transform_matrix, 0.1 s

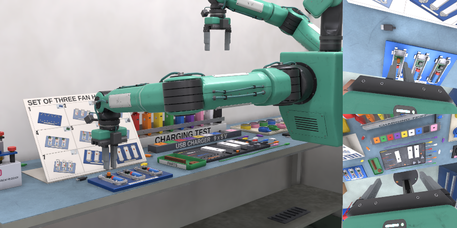R 536 36 1236, 0 0 -100, 0 -100 0, 110. L 469 626 860, 0 0 -100, 2 -100 0, 18. Base. Camera -766 1495 1255, 73 -67 -15, -68 -73 0
right matrix: 1.000 0.000 -0.002 0.536 0.000 -1.000 -0.002 0.036 -0.002 0.002 -1.000 1.236; gripper: 0.110
left matrix: 1.000 0.023 0.003 0.469 0.023 -1.000 0.000 0.626 0.003 0.000 -1.000 0.860; gripper: 0.018
base: 0.000 0.000 0.000

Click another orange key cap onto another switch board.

right matrix: 1.000 0.000 -0.001 0.536 0.000 -1.000 -0.002 0.036 -0.001 0.002 -1.000 1.236
left matrix: 1.000 0.023 0.002 0.470 0.023 -1.000 0.001 0.599 0.002 -0.001 -1.000 0.866
